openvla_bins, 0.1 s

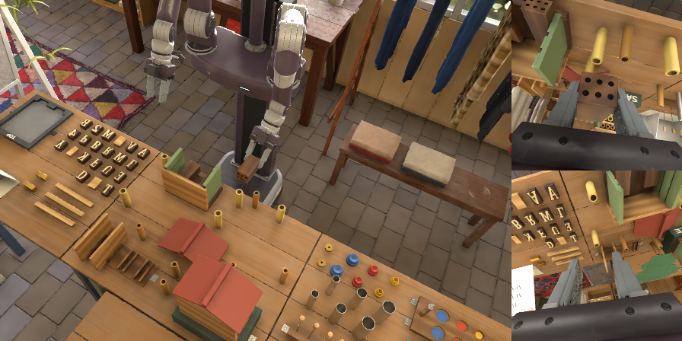R -349 -261 1400, -23 87 44, 86 39 -32, 44. L -7 -34 1459, -41 87 27, 86 47 -20, 48. Base. Camera 1352, 6 -60 -80

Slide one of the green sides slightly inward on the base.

136 139 129 137 131 124 119 130 133 136 134 130 129 107 128 128 128
